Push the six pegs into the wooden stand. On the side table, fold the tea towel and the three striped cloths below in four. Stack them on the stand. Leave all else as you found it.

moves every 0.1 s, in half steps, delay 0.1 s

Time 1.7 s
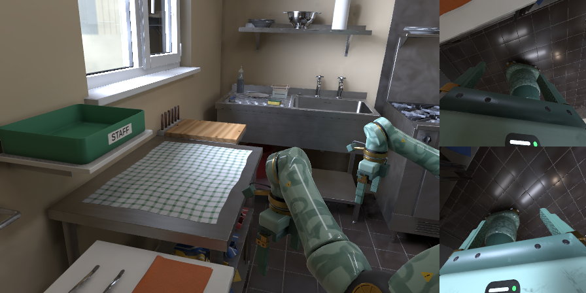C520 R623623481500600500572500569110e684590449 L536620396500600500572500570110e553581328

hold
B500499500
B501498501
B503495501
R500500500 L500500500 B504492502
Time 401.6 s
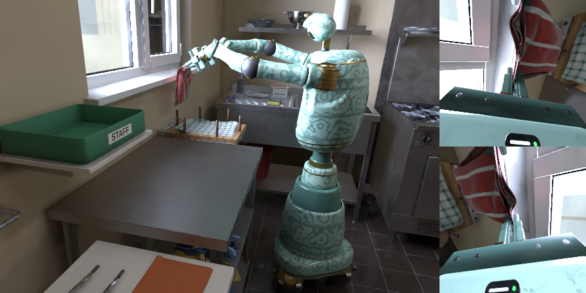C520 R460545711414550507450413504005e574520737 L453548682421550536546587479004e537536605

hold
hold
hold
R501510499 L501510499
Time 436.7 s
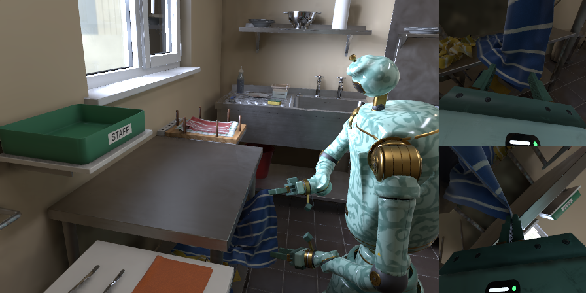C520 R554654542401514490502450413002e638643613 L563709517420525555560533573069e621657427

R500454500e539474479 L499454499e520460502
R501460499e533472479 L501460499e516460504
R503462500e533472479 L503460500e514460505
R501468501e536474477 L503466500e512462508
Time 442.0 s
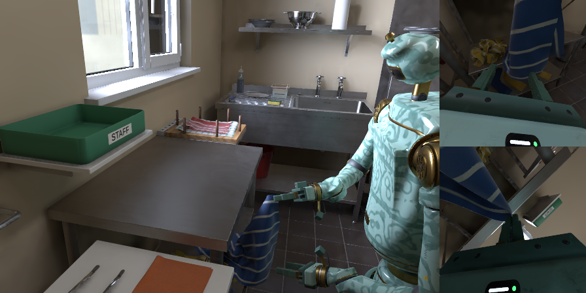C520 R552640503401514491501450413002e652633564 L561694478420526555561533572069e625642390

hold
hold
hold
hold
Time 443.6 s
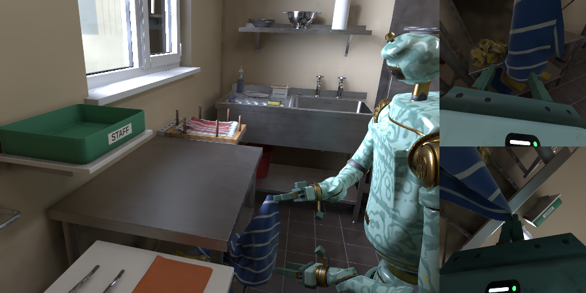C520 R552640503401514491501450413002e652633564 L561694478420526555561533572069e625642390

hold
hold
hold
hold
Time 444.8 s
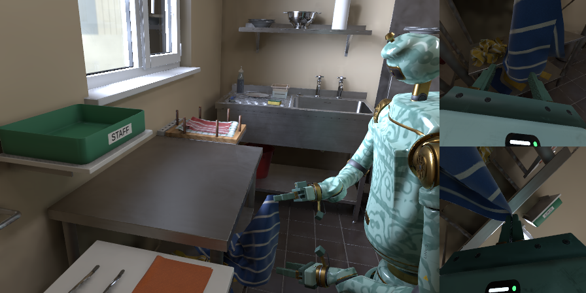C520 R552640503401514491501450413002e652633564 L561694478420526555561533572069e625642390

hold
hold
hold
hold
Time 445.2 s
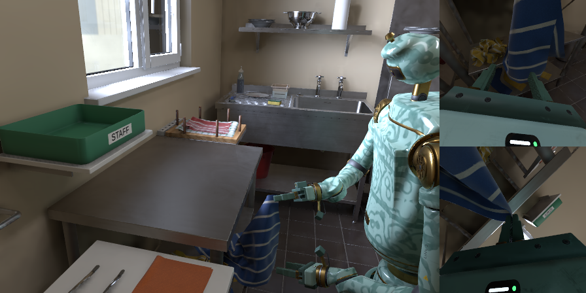C520 R552640503401514491501450413002e652633564 L561694478420526555561533572069e625642390

hold
hold
hold
hold
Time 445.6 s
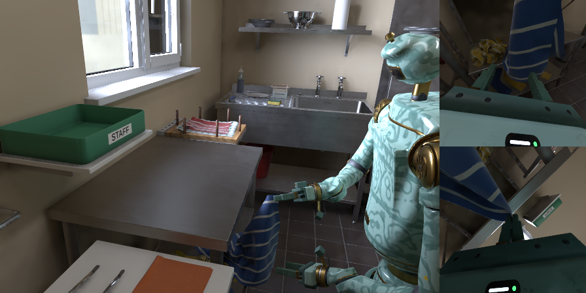C520 R552640503401514491501450413002e652633564 L561694478420526555561533572069e625642390

hold
R500498500 L500496500500500500503
R494492497504506498500 L499486501504498501500
R489484495508512497500 L494472503507494504504
R483478489511520494500 L492458506511490505500
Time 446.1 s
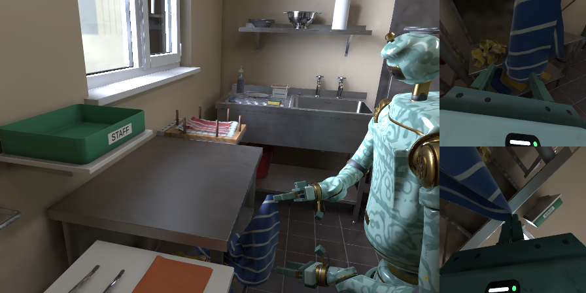C520 R551639503401515492499451413002e651634563 L560693479420525555560532573072e625642390

R479476488513524493500 L492448509514488505504
R479476488515526493500 L492444512514488508500
R480478489515526493500 L489442514514488508503
R481482488511524491500 L490442516513486507500
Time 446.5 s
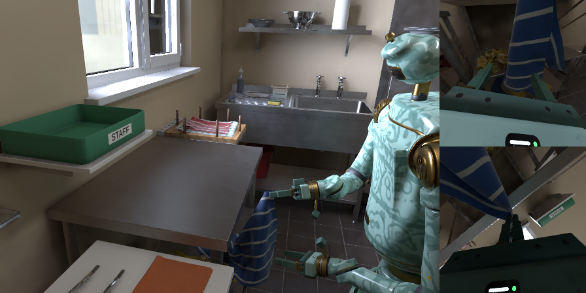C520 R547634500402520510483460410002e646639549 L558683480415517550553528580080e628642392

R483484489508522491500 L492446517512486508503
R483486489507522493500 L493446521512486508500
R484488490507522493500 L492446523512486508500
R487492490507518493500 L492454523510488507500
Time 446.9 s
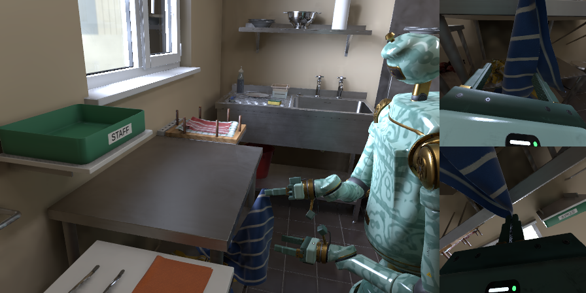C520 R543631498407524528465469412002e640642532 L556671484410508542543522588086e632643398

R490494493506516494500 L495462520509488505504
R491494495504512496500 L498470517507490504500
R496496496503510497500 L499478513504494504500
R497498497 L499486507
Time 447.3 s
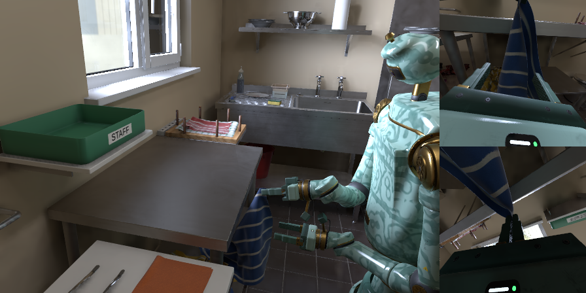C520 R540630496413527540453474416002e636642521 L555662489406502534534518592090e634643406

hold
hold
hold
hold
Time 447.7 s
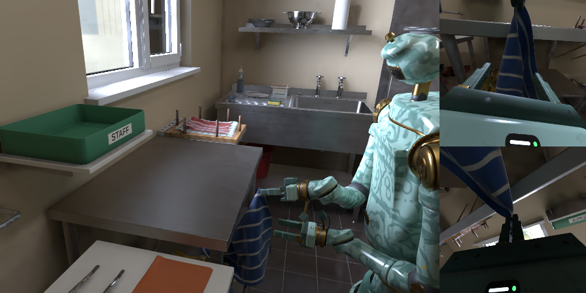C520 R539629496414527543451475417002e636641519 L555660490406500533533518593090e634643407

L500500500
hold
hold
hold
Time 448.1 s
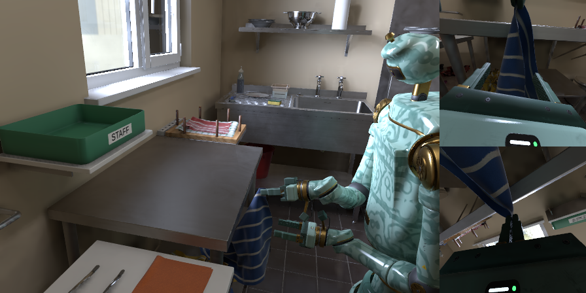C520 R539629496414527543451475417002e636641519 L555661490406500533533518593090e634643407

hold
hold
hold
hold
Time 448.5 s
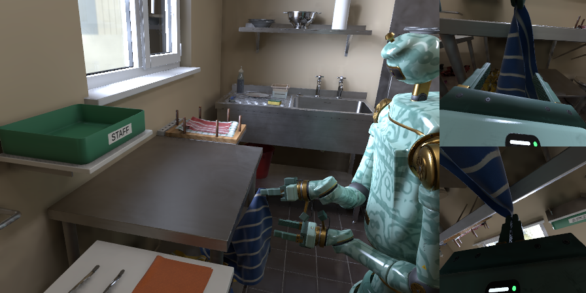C520 R539629496414527543451475417002e636641519 L555661490406500533533518593090e634643407

hold
hold
hold
hold
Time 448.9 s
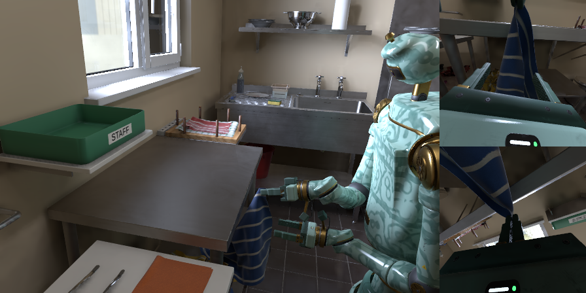C520 R539629496414527543451475417002e636641519 L555661490406500533533518593090e634643407

hold
hold
hold
Re482496519
Re456488546
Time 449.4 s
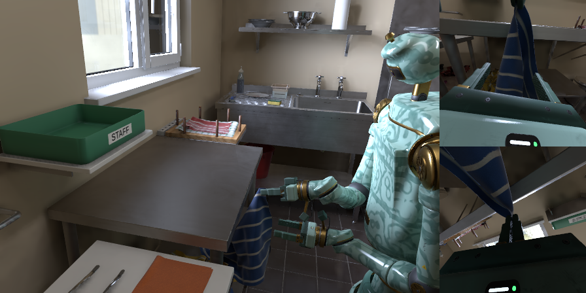C520 R539629496414527543451475417002e636641519 L555661490406500533533518593090e634643407

R500500500e438480559
Re432474560
R500500500500500497500e433468552
Re435462545
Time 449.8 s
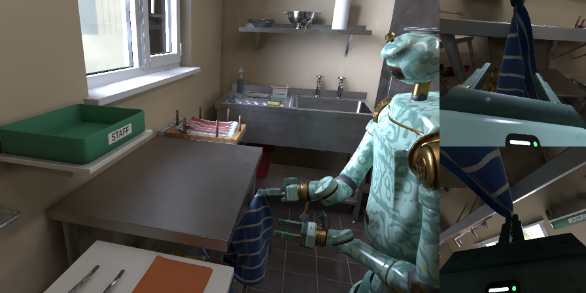C520 R540629496414527543451475417002e624637530 L555661490406500533533518593090e634643407

Re436458541
Re439456535
R500500500499502499500e454464519
R500498503500508497500e480486495
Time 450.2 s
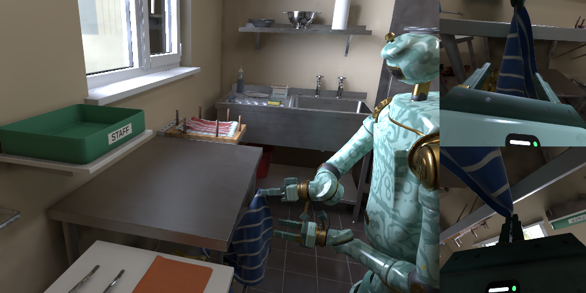C520 R540629496414527543451475416002e611629539 L555661490406500533533518593090e634643407

R499498504501514496500
R499496504501520496500
R500496506501522496500
R500496506503524494500
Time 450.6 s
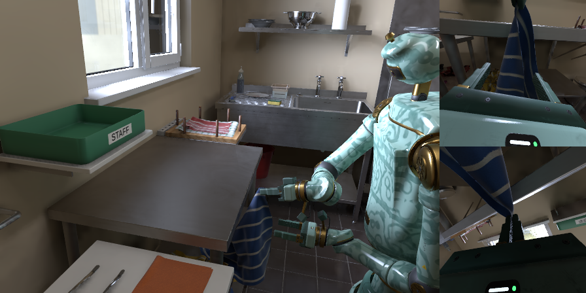C520 R539629497419529551443477422002e609628535 L555661490406500533533518593090e634643407

R499496507503524494500
R500496506500524494500
R500494506501522496500e498498456
R499496504501522496500
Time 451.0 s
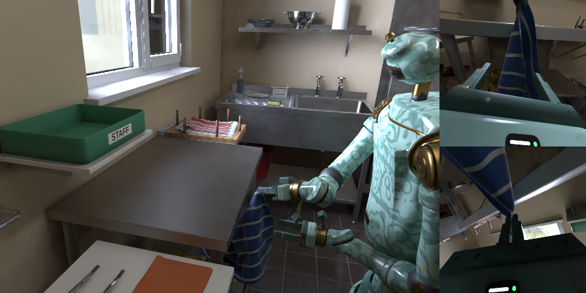C520 R539628498431532564429480433002e610630524 L555661490406500533533518593090e634643407

R499494504501524496500
R502496504503524494500
R502496504501522496500
R500496506501520496500
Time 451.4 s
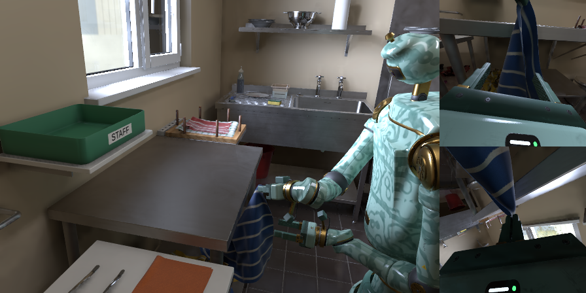C520 R539628499444533576417484446002e610629514 L555661490406500533533518593090e634643407

R500496503501514496500
hold
hold
hold
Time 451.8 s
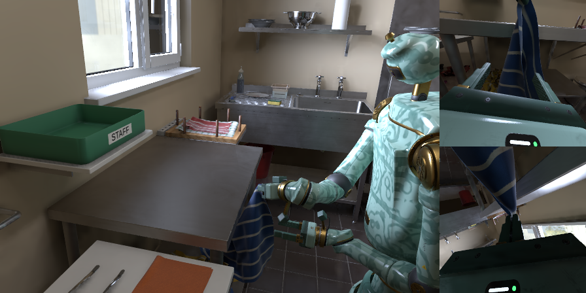C520 R539627500453534581412487455002e610628508 L555661490406500533533518593090e634643407

R500498500
hold
hold
hold
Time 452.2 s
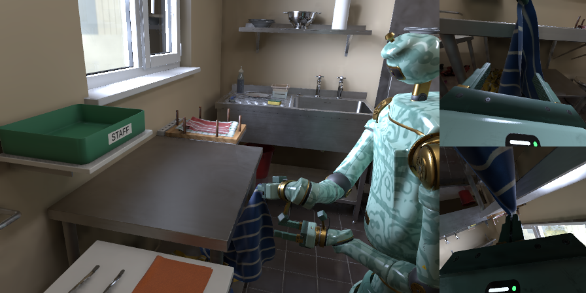C520 R539627500453534581412487455002e610628508 L555661490406500533533518593090e634643407

hold
hold
hold
hold
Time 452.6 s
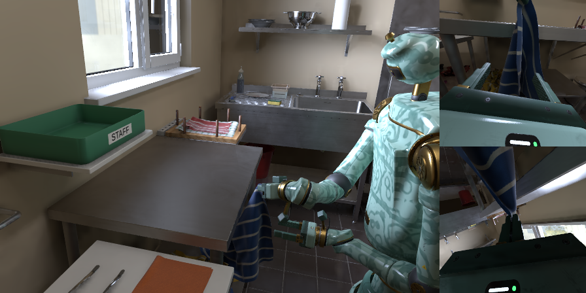C520 R538627500453534581412487455002e610628508 L555661490406500533533518593090e634643407

hold
hold
hold
hold
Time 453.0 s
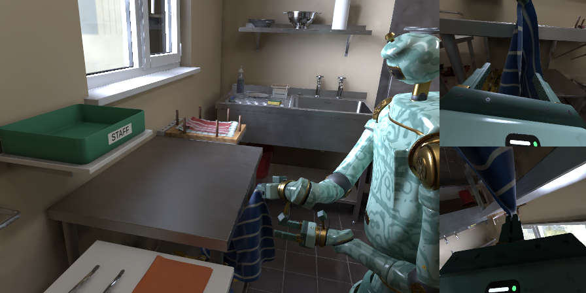C520 R538627500453534581412487455002e610628508 L555661490406500533533518593090e634643407

hold
hold
hold
hold
hold
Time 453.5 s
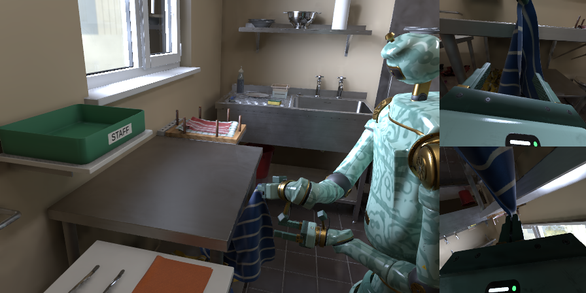C520 R538627500453534581412487455002e610628508 L555661490406500533533518593090e634643407

hold
hold
hold
hold
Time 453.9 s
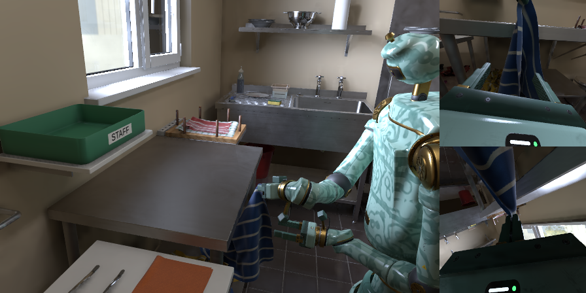C520 R538627500453534581412487455002e610628508 L555661490406500533533518593090e634643407

hold
L504510501500500497497
L510524501500502494500
L513536501500504489497
L514544503498506484493
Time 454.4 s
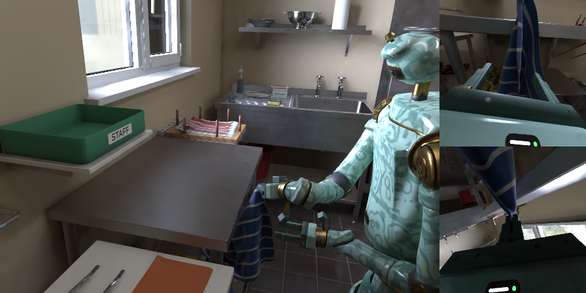C520 R538627500453534581412487455002e610628508 L556663490406502534534517593087e634643407

L514548505498506484500
L514548508498504487497
L513548510498502487500
L513548510500500486496
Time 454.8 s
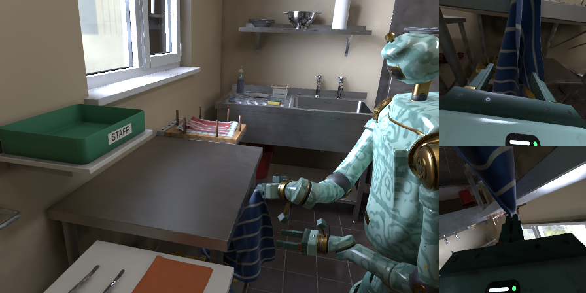C520 R538627500453534581412487455002e610628508 L559673491408512537539514591077e635643407

L512548511500500486500
L512546511498500487500
L509540511500500489500
L509536511500500489497
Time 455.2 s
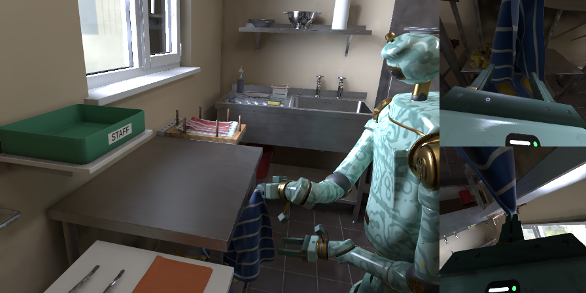C520 R538627500453534581412487455002e610628508 L561684493410521537540511591073e634643411

L507528510500500492500
L504520507500500494500e489500509
L503510503e489502503
L500502500499500499500e494502500
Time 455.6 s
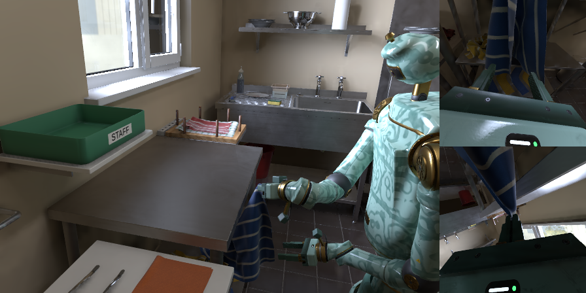C520 R539627500453534581412487455002e610628508 L563690495411527537540508591070e633643414

hold
hold
hold
hold
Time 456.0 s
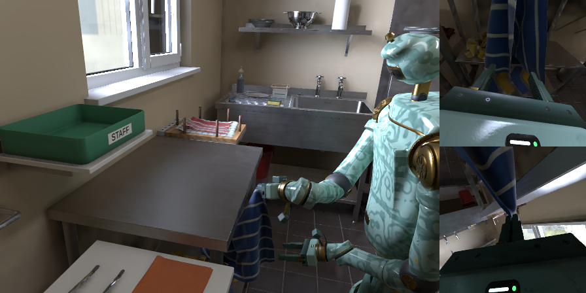C520 R538627500453534581412487455002e610628508 L562690495411527537540509591070e632643414

hold
Le483502495
L501500501500500500495e473502491
L499506501500498500500e477502501
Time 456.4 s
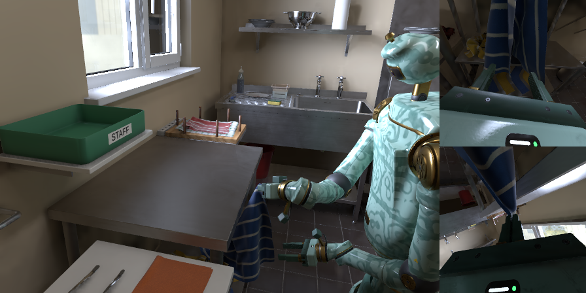C520 R539627500453534581412487455002e610628508 L563690495411527537540508591070e631643414

L496514502
L494510503501498501500
Le480500500
L500502500500500500491e472500495
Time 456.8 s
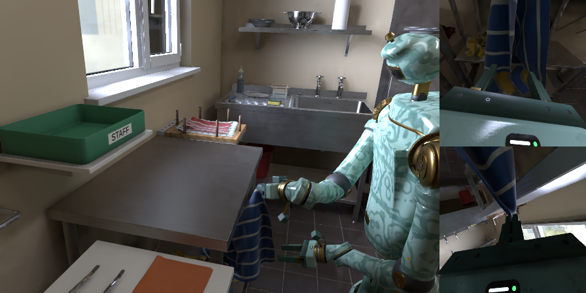C520 R538627500453534581412487455002e610628508 L562692496410527536539508592065e627643415

L493512502500498500500e475500509
L483522506500496503494
L476522510
L471518511501498501496
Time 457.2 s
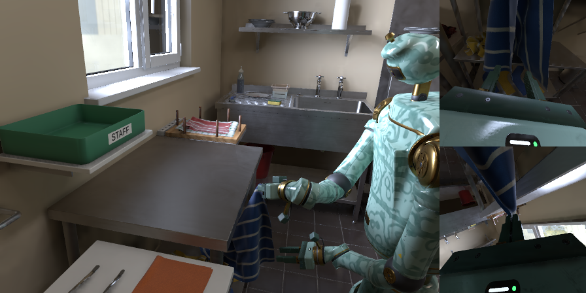C520 R539627500453534581412487455002e610628508 L560695496410526534537508592050e622643417

L471514511e465492528
L473508510500500500500e467492523
L476504508499500501500e475494518
L483502506e482496513
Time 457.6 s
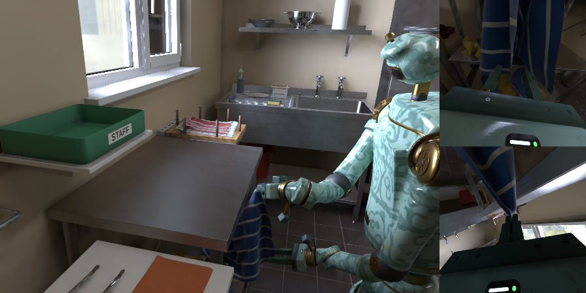C520 R538627500453534581412487455002e610628508 L554698499409524534536508593046e616641424

L492500503
L497500500
hold
hold
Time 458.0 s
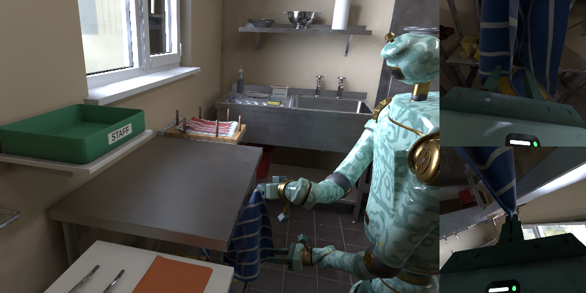C520 R538627500453534581412487455002e610628508 L551699500409524534536509593046e613641425

L500498500500500500460
L500498500500500500460
L501500499500500500460
L500500500500500500486
